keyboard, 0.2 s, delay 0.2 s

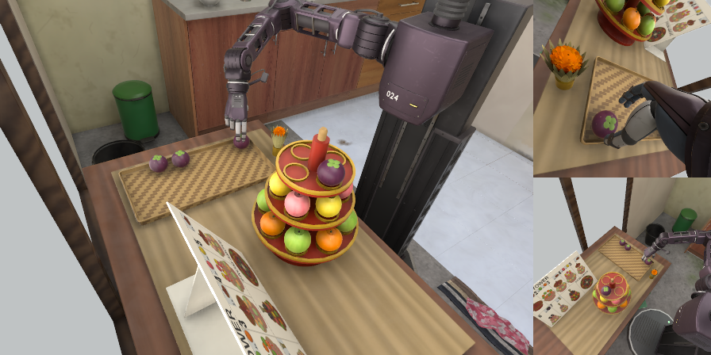R -44 573 837, -1 99 17, 2 17 -99, 58, tips 12 4 105, 20 74 105, 5 75 106, -8 34 55, -18 33 50. Base. Camera 659, 4 67 74, 100 -6 0

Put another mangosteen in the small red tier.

> f17 w3
